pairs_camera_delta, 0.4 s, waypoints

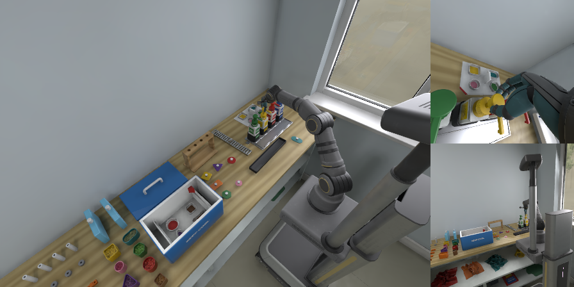R 309 -221 1333, 8 67 74, -8 -74 67, 24, tips 13 20 105, 20 56 105, 5 57 105. Base. Camera 1059, -6 -67 -74

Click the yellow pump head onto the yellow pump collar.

position x=+2 y=-2 z=-4 rotation rx=-0.1 ry=-0.1 rz=-0.2 grip=+5 thumb thumb_x=+0 thumb_y=-3 thumb_z=+0 index index_x=+0 index_y=+3 index_z=+0 middle middle_x=+1 middle_y=+3 middle_z=+0 | base forward=+0 left=+0 turn_left=+0.0
